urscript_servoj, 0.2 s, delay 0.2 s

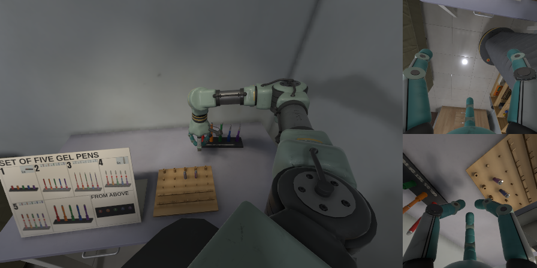R joints 82 68 -93 104 114 -97 -9, 446 -410 143, 1 0 -100, 28 96 0, 22, tips 0 -19 146, 17 9 146, -17 10 147. L joints 110 58 -82 126 -114 131 -66, 359 268 370, 0 1 -100, 0 -100 -1, 142, tips 0 82 147, 71 -41 147, -71 -41 147. Torso joints 377. Base. Head -45 42. Camera 84 -60 668, 52 -52 -67, -71 -71 0
servoj([1.4343, 1.1943, -1.6167, 1.8084, 1.9881, -1.6874, -0.1545]) # right
rq_move(216) # right
set_thumb([0.000, -0.019, 0.146]) # right
set_index([0.017, 0.009, 0.146]) # right
set_middle([-0.017, 0.010, 0.147]) # right
servoj([1.9264, 1.0183, -1.4329, 2.1984, -1.9852, 2.2787, -1.1598]) # left
rq_move(0) # left
set_thumb([0.000, 0.082, 0.147]) # left
set_index([0.071, -0.041, 0.147]) # left
set_middle([-0.071, -0.041, 0.147]) # left
set_torso([0.377])
set_base([0.000, 0.000, 0.0000])
set_head([-0.7828, 0.7342])

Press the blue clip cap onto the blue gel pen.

servoj([1.3426, 1.0725, -1.5664, 1.9719, 1.9147, -1.7156, -0.7416]) # right
set_middle([-0.016, 0.010, 0.146]) # right
